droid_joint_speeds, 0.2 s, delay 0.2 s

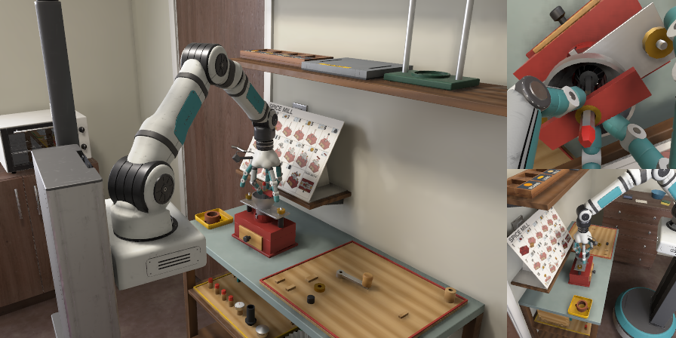R joints -33 42 85 -1 52 23, 579 330 204, 1 -1 -100, 98 18 1, 22, tips 0 -21 146, 89 -29 145, 11 14 146, -10 14 146, -91 -30 145. Torso joints 811. Camera -193 -948 818, 46 82 -34, 87 -49 0

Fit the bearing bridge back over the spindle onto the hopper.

[0.00, 0.02, -0.02, 0.00, 0.00, 0.00, 0.96, 0.000, 0.000, 0.000, 0.000, 0.000, 0.000, 0.000, 0.000, 0.000, 0.000, 0.000, 0.000, 0.000, 0.000, 0.000, 0.000]
